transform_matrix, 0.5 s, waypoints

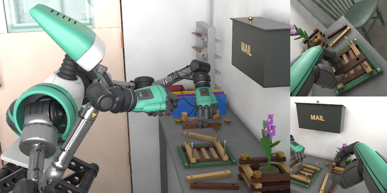R 481 -290 290, 24 66 -71, 90 13 42, 32, tips 15 23 124, 24 70 125, 6 70 125, -10 40 66, -21 39 60. L 604 70 107, 0 0 -100, -16 99 0, 15, tips 15 -31 124, 23 -61 124, 6 -60 125, -10 -43 56, -22 -42 51. Base. Camera 552 -1305 641, -11 95 -29, 99 10 -4
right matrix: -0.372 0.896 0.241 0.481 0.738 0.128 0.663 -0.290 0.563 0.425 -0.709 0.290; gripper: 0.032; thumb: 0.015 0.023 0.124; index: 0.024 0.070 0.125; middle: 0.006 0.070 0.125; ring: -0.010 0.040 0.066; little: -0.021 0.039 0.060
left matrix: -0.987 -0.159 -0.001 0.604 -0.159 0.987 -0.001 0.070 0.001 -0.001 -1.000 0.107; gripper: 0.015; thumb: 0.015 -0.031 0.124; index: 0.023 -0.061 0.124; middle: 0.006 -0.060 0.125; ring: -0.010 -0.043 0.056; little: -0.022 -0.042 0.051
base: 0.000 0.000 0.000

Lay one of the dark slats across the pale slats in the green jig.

left matrix: -0.991 -0.130 0.019 0.604 -0.130 0.991 0.003 0.068 -0.019 0.000 -1.000 0.102; gripper: 0.000; thumb: 0.015 -0.037 0.123; index: 0.023 -0.059 0.124; middle: 0.006 -0.056 0.124; little: -0.021 -0.042 0.051
